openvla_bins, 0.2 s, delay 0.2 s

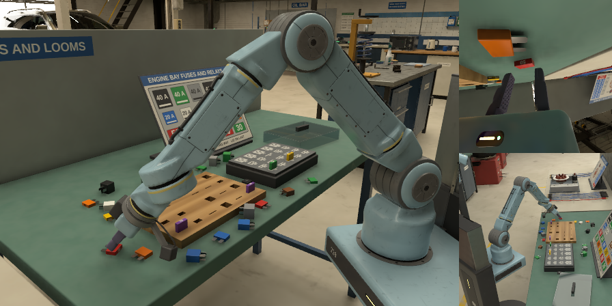R -223 174 711, -61 69 39, -23 32 -92, 36. Base. Camera 429, 0 -95 -33

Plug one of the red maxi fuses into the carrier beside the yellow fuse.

127 129 128 128 128 128 128 128 128 128
